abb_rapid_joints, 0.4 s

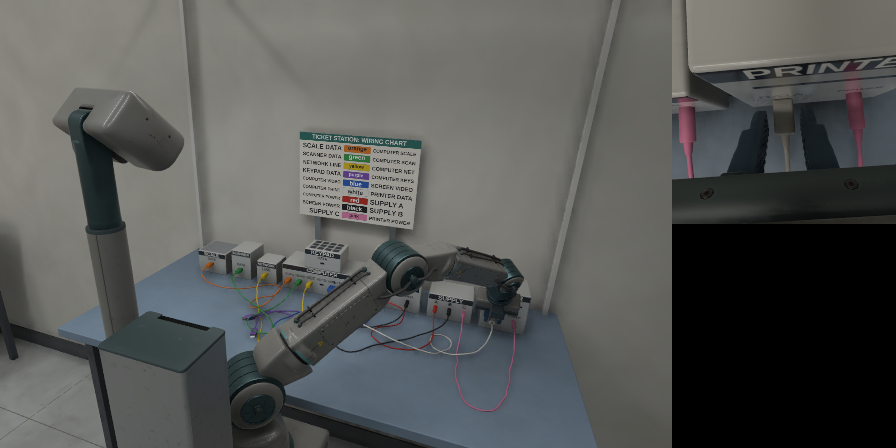R joints 48 51 6 60 22 49 -57, 640 -466 53, 51 0 -86, 0 -100 0, 26. Torso joints 394. Base. Camera -502 -354 701, 89 30 -33, 33 -94 3
MoveAbsJ [47.7,50.8,5.6,60.2,22.5,48.6,-56.9], vmax, fine, tool0;
g_MoveTo 25.8;
Set_torso [393.5];
Set_base [0.0,0.0,0.0];

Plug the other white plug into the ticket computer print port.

MoveAbsJ [49.7,45.0,7.9,66.8,22.7,49.8,-61.3], vmax, fine, tool0;
Set_base [0.0,0.0,-0.1];
